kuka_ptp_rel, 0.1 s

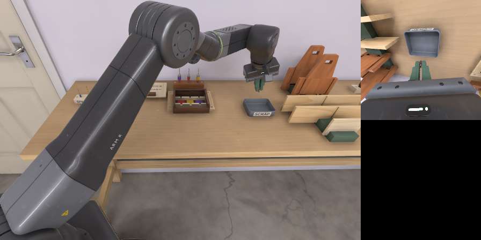R joints 84 64 31 -2 62 -44, 69 -812 961, 0 -39 -92, 64 71 -30, 5. Torso joints 433. Base. Camera -192 -136 1362, 54 -51 -67, -68 -73 1

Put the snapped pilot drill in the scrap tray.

PTP_REL {A1 0.63, A2 0.83, A3 0.08, A4 -0.03, A5 0.67, A6 0.04}
GRIP(0.0)
